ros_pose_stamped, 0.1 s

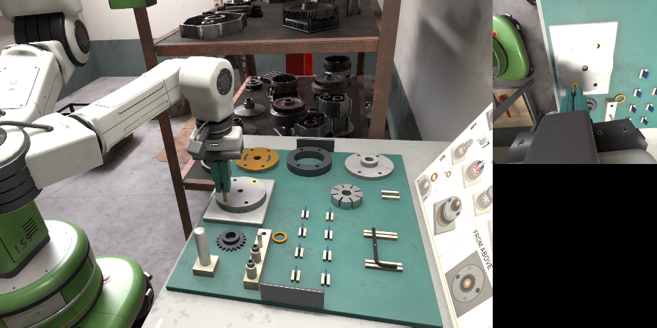R 667 -62 86, 0 -1 -100, 99 10 0, 6. Base. Camera 877 -651 507, -22 83 -52, 97 21 -8
pose: {position: {x: 0.6667, y: -0.0623, z: 0.0865}, orientation: {x: 0.670, y: 0.742, z: -0.001, w: 0.003}}
gripper: {position: 0.0063}
base: {forward: 0.0000, left: 0.0000, turn_left: 0.000}

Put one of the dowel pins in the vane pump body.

pose: {position: {x: 0.6668, y: -0.0623, z: 0.0801}, orientation: {x: 0.670, y: 0.742, z: -0.001, w: 0.003}}
gripper: {position: 0.0004}
